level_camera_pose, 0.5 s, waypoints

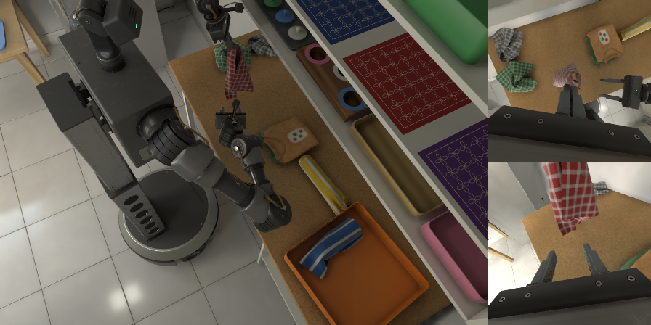R -22 1177 795, -2 56 83, 100 1 2, 52. L -23 990 950, 37 93 -3, -10 0 -99, 2. Base. Camera 2175, 2 90 44, 100 -2 0
R494794449498556583600501502052 L494747488537593497490500401002 B500500500

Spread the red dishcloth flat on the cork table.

R493794450502556583600501497052 L495748487538593501500501400000
